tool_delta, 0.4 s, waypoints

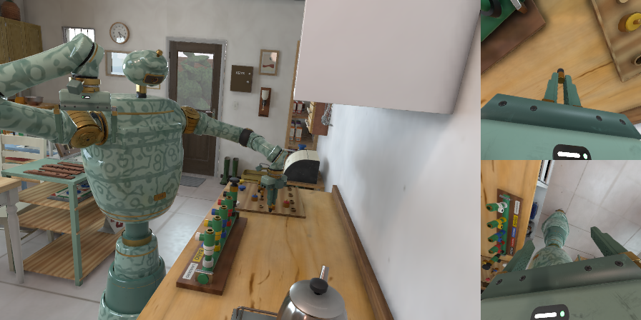R -382 177 759, 0 100 0, -90 0 -43, 110. L 176 499 1198, 0 100 0, 81 0 59, 12. Base. Camera 619, 2 26 97, 100 -8 0

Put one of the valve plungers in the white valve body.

R500500500500500500500 L395409462499499500488 B500500500
